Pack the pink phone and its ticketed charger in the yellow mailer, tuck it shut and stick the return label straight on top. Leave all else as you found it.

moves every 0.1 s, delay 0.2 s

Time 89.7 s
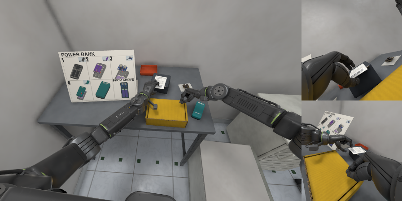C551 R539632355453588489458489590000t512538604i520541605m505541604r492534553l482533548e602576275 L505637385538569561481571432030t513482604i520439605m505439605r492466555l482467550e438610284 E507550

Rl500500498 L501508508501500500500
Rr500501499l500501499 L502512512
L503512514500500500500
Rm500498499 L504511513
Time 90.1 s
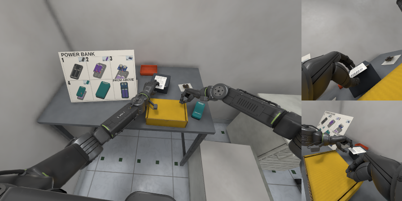C551 R539632355454588489458489590000t513536604i520542605m505542605r491534551l482533546e602576275 L505639387539569562481571432030t513482604i520439605m505439605r492466555l482467550e445612283 E507550

R500499499 L504507509e539491503
L504502507e523490507
Le509493507
hold
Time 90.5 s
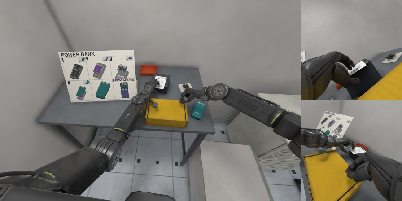C551 R538632355453588489458489590000t513536604i520542605m505542605r492535551l482534546e601576275 L506642392539569561481571432031t513482604i520439605m505439605r492466555l482467550e460610282 E507550

hold
Lt500496500i500503500m500504500
Lt500495500i500504500m500505500
Lt500495500i500504500m500505500
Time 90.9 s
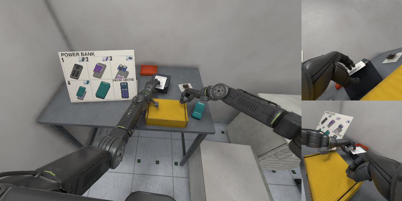C551 R539632355453588489458489590000t513536604i520542605m505542605r492535551l482534546e602576275 L507642393538569561481571432030t513482604i520439605m505439605r492466555l482467550e461610283 E507550

Lt500495500i500504500m500505500
Lt500496500i500504500m500505500
Lt500496500i500504500m500501500
Lt500496500i500505500m500500499
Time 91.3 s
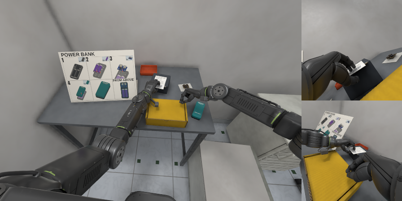C551 R539632355453588489458489590000t513536604i520542605m505542605r492535551l482534546e602576275 L507642393538569561481571432019t513476605i520444605m505444606r492466555l482467550e461610283 E507550

Lt500496500i500505500
Lt500496500i500505500
Lt500496500i500501500
Lt500496500i500499500
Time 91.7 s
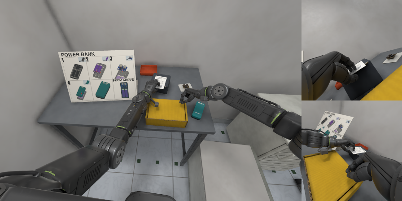C551 R539632355453588489458489590000t513536604i520542605m505542605r492535551l482534546e601576275 L507642393538569561481571432012t513471605i520449605m505444605r492466555l482467550e461610283 E507550

Lt500495500
Lt500499499i500503499
Lt500492497i499508498m500504499r500500499l500500499
Lt501485493i498511496m500508497r500500497l501500498
